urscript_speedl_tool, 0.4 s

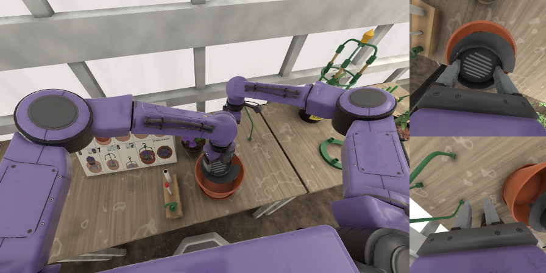R 119 581 471, 1 100 -5, -9 -5 -99, 30. L 48 558 285, 0 100 0, 87 0 50, 77. Base. Head -10 54. Camera 743, 0 81 59, 100 0 0

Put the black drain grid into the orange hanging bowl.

speedl(in_tool([0.000, 0.000, 0.000, 0.00, 0.00, 0.00]), a=5) # right
rq_move(173) # right
speedl(in_tool([-0.004, 0.000, 0.014, 0.00, -0.01, 0.00]), a=5) # left
rq_move(34) # left
set_base([0.000, 0.000, 0.000])
set_head([0.00, 0.00])
